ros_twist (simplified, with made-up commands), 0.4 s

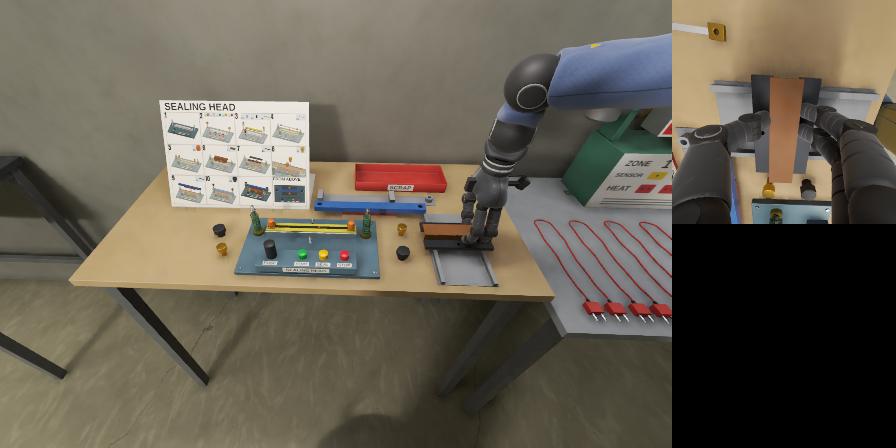R 641 -389 50, 0 0 -100, -99 12 0, 33, tips 0 -28 176, 15 28 178, -15 28 178. Base. Head -4 43. Camera 138 -13 573, 72 -5 -69, -7 -100 0

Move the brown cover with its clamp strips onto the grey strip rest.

twist: {linear: {x: -0.001, y: 0.001, z: -0.012}, angular: {x: 0.00, y: 0.00, z: 0.00}}
gripper: {position: 0.018}
thumb: {thumb_x: 0.000, thumb_y: 0.000, thumb_z: 0.000}
index: {index_x: 0.000, index_y: 0.000, index_z: 0.000}
middle: {middle_x: 0.000, middle_y: 0.000, middle_z: 0.000}
cmd_vel: {linear: {x: 0.000, y: 0.000}, angular: {z: 0.000}}
head: {pan: 0.00, tilt: 0.00}
